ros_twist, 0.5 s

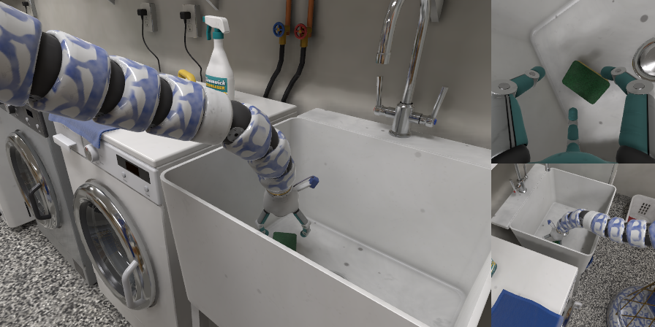R 509 -710 93, 35 -18 -92, -91 15 -38, 96, tips 0 -56 147, 48 28 147, -49 28 147. Camera -226 -580 643, 89 -3 -45, -4 -100 0

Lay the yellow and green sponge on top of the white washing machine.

twist: {linear: {x: 0.004, y: -0.007, z: -0.057}, angular: {x: -0.10, y: -0.01, z: -0.02}}
gripper: {position: 0.096}
thumb: {thumb_x: 0.000, thumb_y: 0.000, thumb_z: 0.000}
index: {index_x: 0.000, index_y: 0.000, index_z: 0.000}
middle: {middle_x: 0.000, middle_y: 0.000, middle_z: 0.000}
